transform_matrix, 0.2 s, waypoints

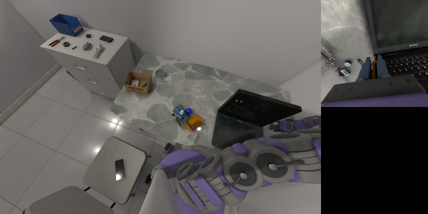R 587 -351 102, 22 4 -98, -20 98 -1, 19. Base. Camera 27 171 796, 38 24 -89, 54 -84 0
matrix: -0.956 -0.201 0.216 0.587 -0.197 0.980 0.038 -0.351 -0.219 -0.006 -0.976 0.102; gripper: 0.019
base: 0.000 0.000 0.000

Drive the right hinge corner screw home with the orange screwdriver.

gripper: 0.000
